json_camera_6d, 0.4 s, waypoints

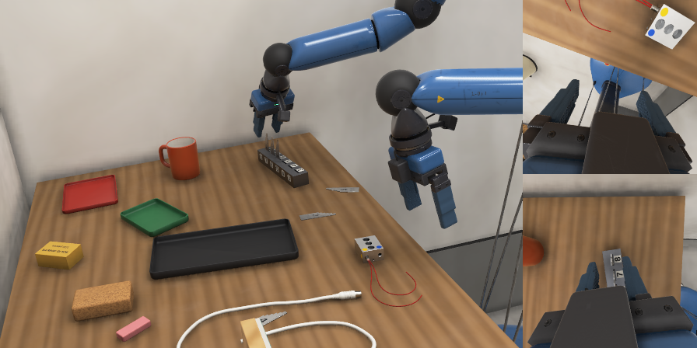R 14 -116 1588, -12 63 77, 90 -26 35, 40. L 296 63 1112, 32 88 36, -35 -25 90, 94. Base. Camera 628, -11 -91 -40
{"right": {"position": [0.014, -0.116, 1.588], "rotation": [-0.420, -0.734, 0.533, 0.899, -0.258, 0.353], "gripper": 0.040}, "left": {"position": [0.296, 0.063, 1.112], "rotation": [-0.881, 0.415, -0.226, -0.348, -0.246, 0.905], "gripper": 0.094}, "base": [0.000, 0.000, 0.000]}

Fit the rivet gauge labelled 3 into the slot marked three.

{"right": {"position": [0.059, -0.084, 1.458], "rotation": [-0.716, -0.612, 0.336, 0.634, -0.368, 0.680], "gripper": 0.040}, "left": {"position": [0.296, 0.063, 1.111], "rotation": [-0.881, 0.415, -0.225, -0.347, -0.247, 0.905], "gripper": 0.094}, "base": [0.000, 0.000, 0.000]}
